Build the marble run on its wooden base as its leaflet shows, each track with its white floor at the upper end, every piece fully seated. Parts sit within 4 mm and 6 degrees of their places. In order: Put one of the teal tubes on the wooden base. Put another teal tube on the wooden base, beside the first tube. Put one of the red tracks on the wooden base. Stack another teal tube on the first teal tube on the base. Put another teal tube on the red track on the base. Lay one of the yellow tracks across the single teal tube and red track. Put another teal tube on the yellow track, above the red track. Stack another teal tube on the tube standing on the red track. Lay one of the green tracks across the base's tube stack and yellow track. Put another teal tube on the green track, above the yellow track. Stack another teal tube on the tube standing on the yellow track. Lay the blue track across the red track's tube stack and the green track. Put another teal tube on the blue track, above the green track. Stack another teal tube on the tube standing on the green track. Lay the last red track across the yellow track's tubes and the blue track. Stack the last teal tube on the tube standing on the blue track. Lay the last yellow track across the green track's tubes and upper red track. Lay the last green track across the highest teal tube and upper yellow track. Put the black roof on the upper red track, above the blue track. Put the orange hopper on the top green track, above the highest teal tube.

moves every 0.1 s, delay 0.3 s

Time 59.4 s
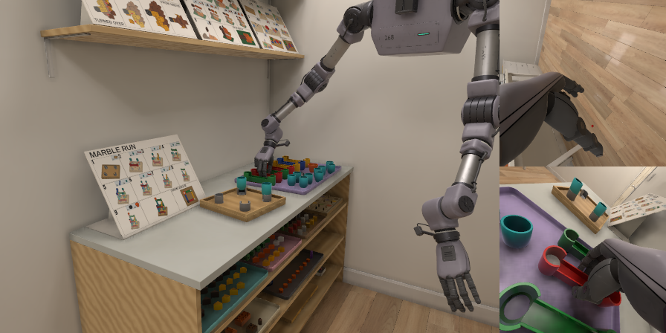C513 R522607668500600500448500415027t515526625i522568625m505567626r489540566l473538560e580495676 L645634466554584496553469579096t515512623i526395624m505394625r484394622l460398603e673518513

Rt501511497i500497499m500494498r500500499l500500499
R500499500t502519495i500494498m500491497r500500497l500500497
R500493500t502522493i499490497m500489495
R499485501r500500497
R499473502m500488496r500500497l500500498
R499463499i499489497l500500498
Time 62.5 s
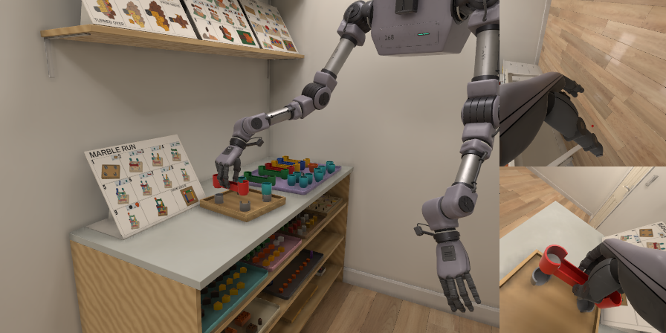C513 R483587564500600500436500423022t515528624i522565625m505565626r488542556l472539551e567509610 L645634465554584496554470579096t515512623i526395624m505394625r484394622l460398603e673518513

R500500500
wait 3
R503504505499499500500
R506509509498499501500
R506512510
R504511506499499500500
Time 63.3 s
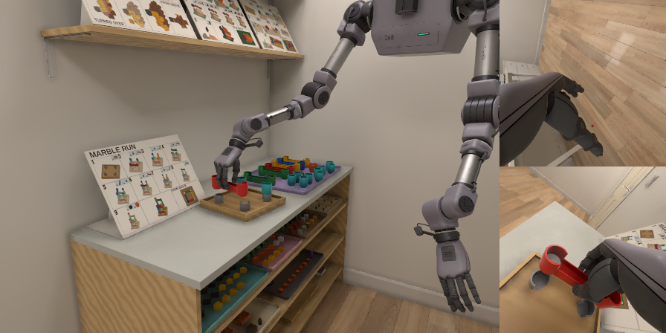C513 R483587563499600500436500423022t515528624i522565625m505565626r488542556l472539551e567509609 L645634466554584496553469579096t515512623i526395624m505394625r484394622l460398603e673518513

R501510502
R500509501
R501509500
R501509499
R500508499
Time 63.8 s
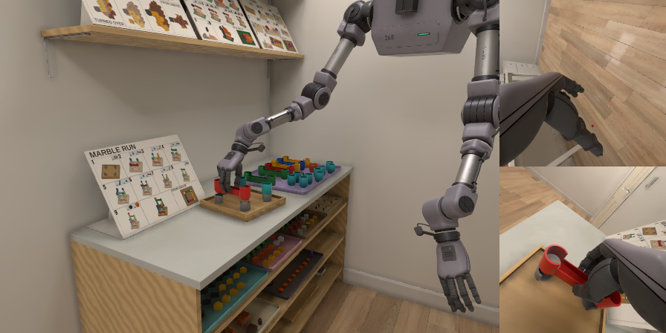C513 R485592566499600498437498422022t515528624i522565625m505565626r488542556l472539551e568510611 L645634466554584496553469579096t515512623i526395624m505394625r484394622l460398603e673518513

R499505500
R500503500
hold
hold
hold
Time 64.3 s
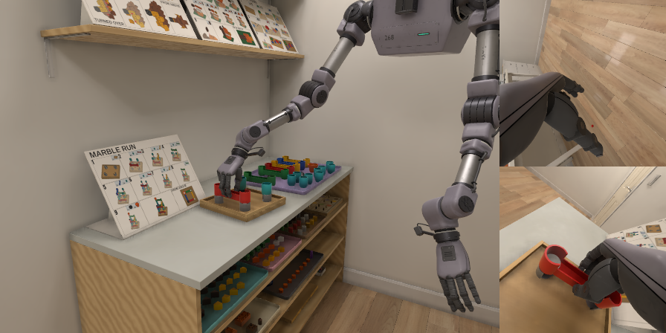C513 R485596566499600498437498422022t515528624i522565625m505565626r488542556l472539551e565508609 L645634466554584496554469579096t515512623i526395624m505394625r484394622l460398603e673518513

R500501500t500510498i500495499m500494498
R500502500t501500500i500499500m500499500
Rt500499500i500501500m500501500
Ri500501500
Rt500500499i500502500m500501500
Rm500501500
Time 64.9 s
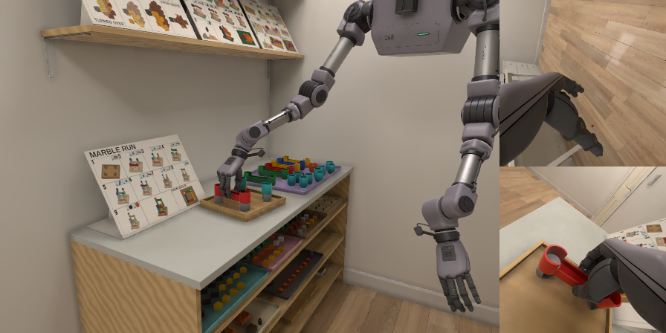C513 R485597566499600498437498422024t516526625i522565626m505565626r488542556l472539551e565507608 L645634466554584496553469579096t515512623i526395624m505394625r484394622l460398603e673518513

Rt500496500i500505500m500505500
Rt500492500i501507500m500510499r500498505l500499504
Rt500494501m500507499r500497506l501498505
Rr500498508l501498505
R500499500l500499505
R500493500t500501500m500499500r500500504
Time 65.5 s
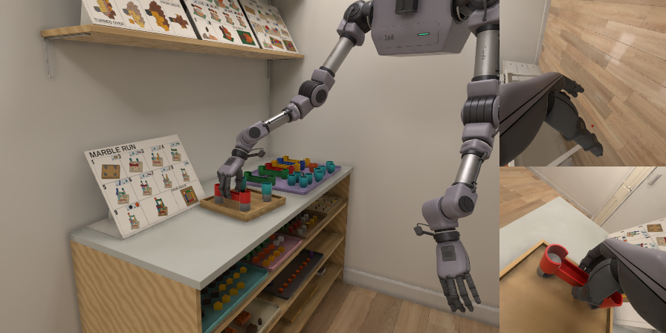C513 R485597566499600498437498422034t516523624i523571626m505571626r488542557l473539552e565507608 L645634466554584496553469579096t515512623i526395624m505394625r484394622l460398603e673518513

R501486501t500500499m500500499
R503477505500502500500t500496500i500504500m500504500
R508472511500504500500t499495500i500505500m500505500
R519480524500508500500
R530492537500511499500t500498500m500502500
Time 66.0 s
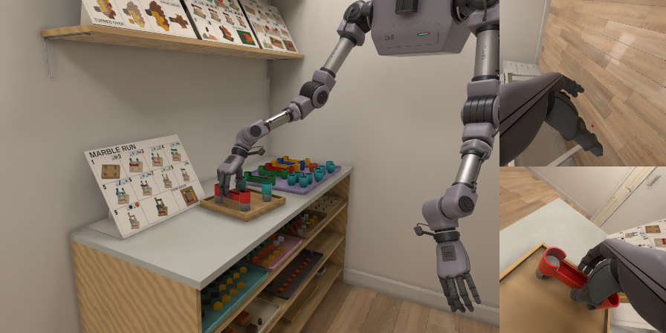C513 R485595566499600498437498422040t516520625i523574626m505574625r489540565l473537559e567509610 L645634466554584496553469579096t515512623i526395624m505394625r484394622l460398603e673518513

R537501545501514499500
R536503545501514499500
R536504544501515499500
R535504544501514499500
R537504545500515499500
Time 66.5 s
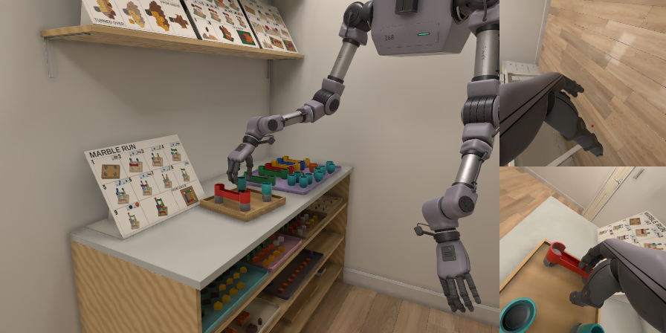C513 R495587580499600499426499432049t515515625i523579626m505579625r489540566l473537559e584517629 L646634466554584496553469579096t515512623i526395624m505394625r484394622l460398603e673518513

R536504545500514499500
R537505546500514500500
R536504546500514500500
R536504544500514500500
R536504545500515500500
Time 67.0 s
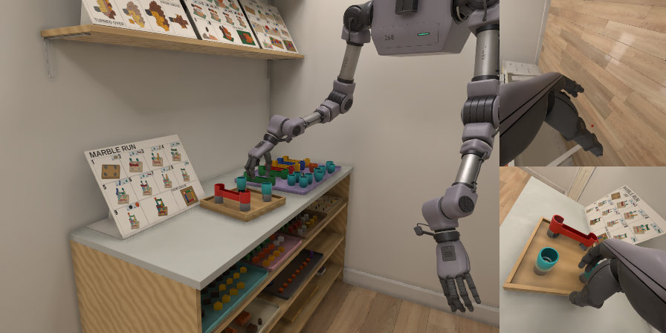C513 R514588602500600500412500453050t515515625i523579626m505579625r489540566l473537559e604517650 L645634466554584496553469579096t515512623i526395624m505394625r484394622l460398603e673518513

R536504545500515500500
R536504545500514499500
R535504544501514499500
R535504544501514500500
R531504538500512500500
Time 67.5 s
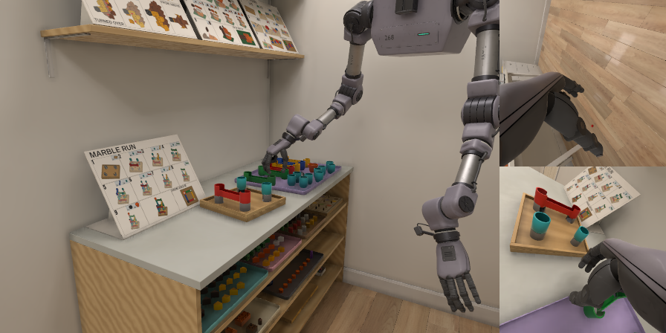C513 R532590625500600500403500478050t515515625i523579626m505579625r489540566l473537559e620507668 L645634466554584496553469579096t515512623i526395624m505394625r484394622l460398603e673518513

R525503530500510500500
R515502519500507500500
R509501512500504500500
R504501505
R502500502
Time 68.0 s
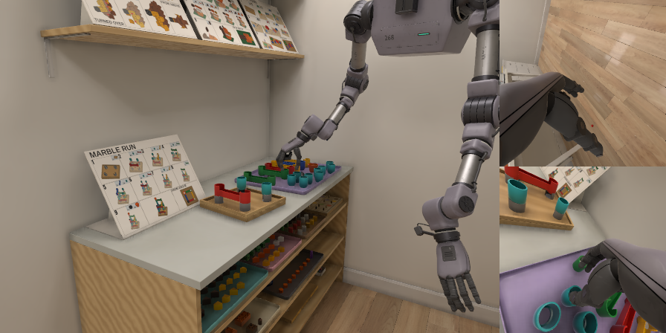C513 R548591644500600500400500499050t515515625i523579626m505579625r489540566l473537559e629496680 L646634466554584496553469579096t515512623i526395624m505394625r484394622l460398603e673518513

hold
R500500500
hold
hold
R499513500500501500500
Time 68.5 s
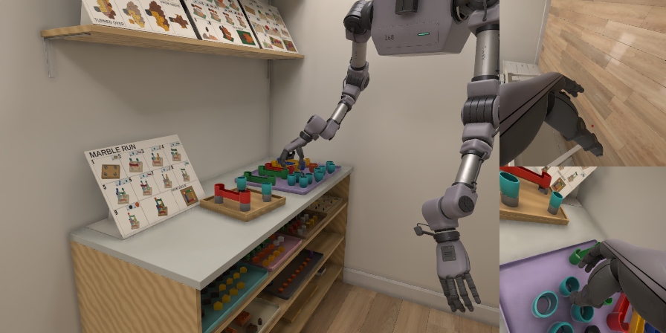C513 R551591648500600500400500502050t515515625i523579626m505579625r489540566l473537559e630494682 L645634466554584496553469579096t515512623i526395624m505394625r484394622l460398603e673518513

R498526501
R499528500
R500522500t500503500i500498500m500498500
R500514500t500506500i500495500m500495500
R500510500i499494500
Rt500505500i499494500m500495500
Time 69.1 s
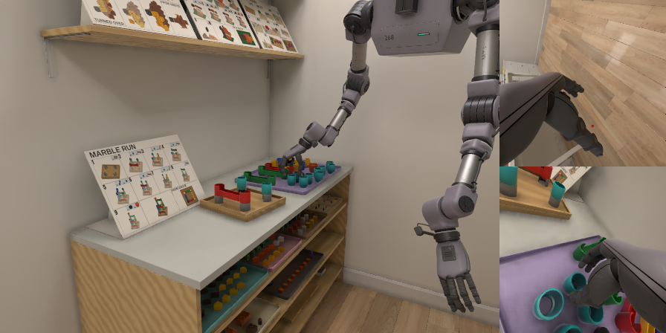C513 R550600648500600500400500503050t515515625i523579626m505579625r489540566l473537559e629499677 L645634465554584496554469579096t515512623i526395624m505394625r484394622l460398603e673518513

Rt500504500i499494500m500495500
Rt500504500i499494500m500495500
Rt500500499i500498500m500495500
Rt500505499i500497499m500499499
Rt501513497i500494498m500496498r500501498l500501499
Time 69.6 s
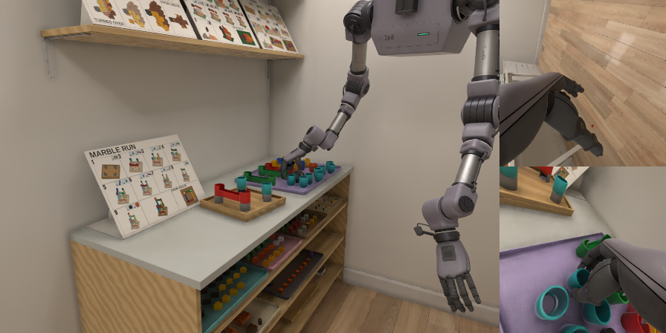C513 R550604648500600500400500503035t515521625i523571626m505572625r489540566l473537559e628501674 L645634466554584496553469579096t515512623i526395624m505394625r484394622l460398603e673518513

R500499500t502521495i499490497m500493497r500500497l500500497
R500493500t502522494i499489497m500491497
R500485500t502520495r500500497l500500498
R500473501r500500497l500500498
R498464500l500500498
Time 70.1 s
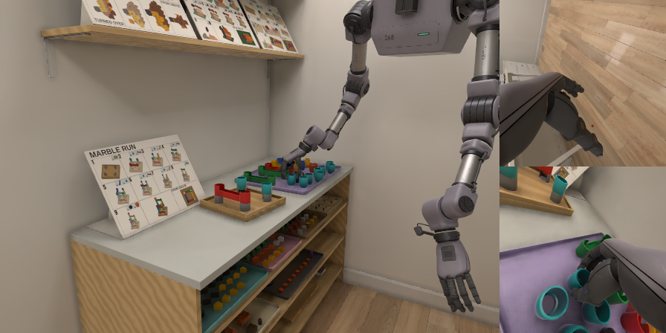C513 R550603648500600500400500503033t515523624i522569625m505571625r489540564l473538557e628501674 L645634466554584496553469579096t515512623i526395624m505394625r484394622l460398603e673518513

R490458494500501500500r500500497l500500498
R480460486
R468471475500502500500r500501497l500501498
R459484468500504500500
R454491463500504500500
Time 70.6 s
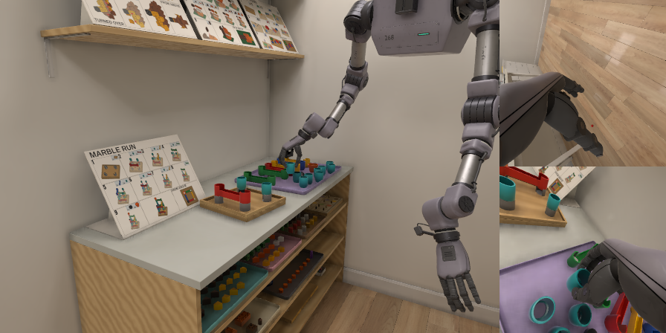C513 R548587646500600500400500504032t515523624i522569625m505570625r489540559l473537554e629494682 L645634466554584496553469579096t515512623i526395624m505394625r484394622l460398603e673518513

R453493464500504500500r500501499l500501499
R453493466501504500500
R454492466501504500500
R453492464500504501500r500501499l500501499
R453492464500504501500
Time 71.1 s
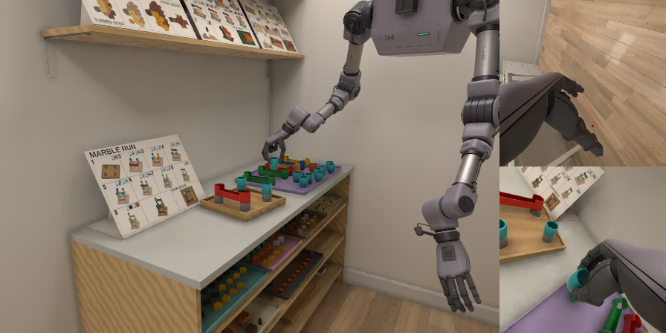C513 R527580630501600500401501510032t515523624i522569625m505570625r488541557l473539552e617504673 L645634465554584496554469579096t515512623i526395624m505394625r484394622l460398603e673518513

R454493465500504500500
R455492467500504500500
R461493471
R470494477501502501500
R482497486501502500500
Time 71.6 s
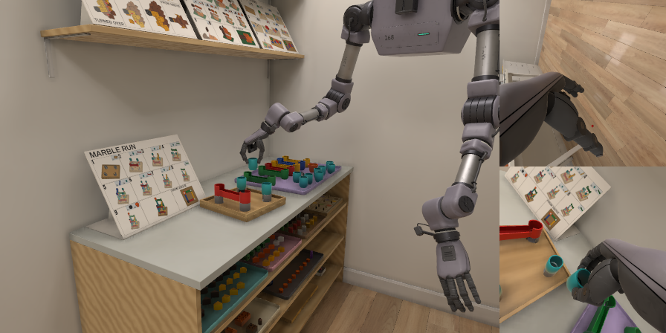C513 R503576612501600500401501517032t515523624i522569625m505570625r488542556l472540551e600516650 L645634466554584496554469579096t515512623i526395624m505394625r484394622l460398603e673518513

R490499492
R495500497
R499500499500500501500
hold
hold
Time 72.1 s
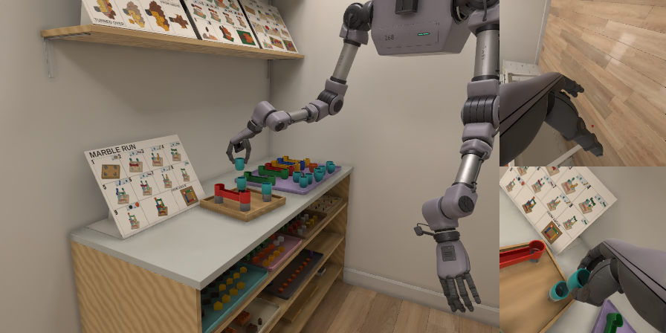C513 R491574604501600500402501520032t515523624i522569625m505570625r488543556l472540551e588518635 L645634466554584496554469579096t515512623i526395624m505394625r484394622l460398603e673518513

hold
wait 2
R504509495
R508517491500500499500
R507518491
R502512496
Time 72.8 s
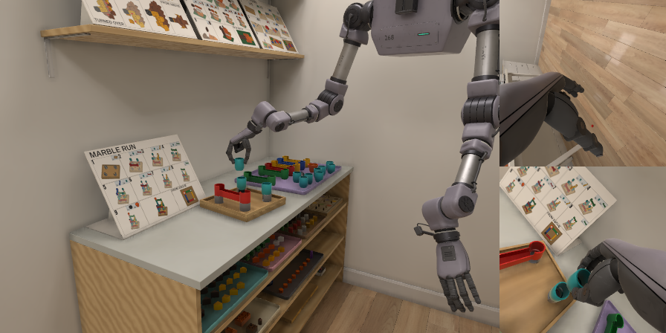C513 R491574603500600500402500520032t515523624i522569625m505570625r488543556l472540551e588518635 L645634466554584496553469579096t515512623i526395624m505394625r484394622l460398603e673518513

R499509500
R500509501t503520495
R501508500
R500506500
hold
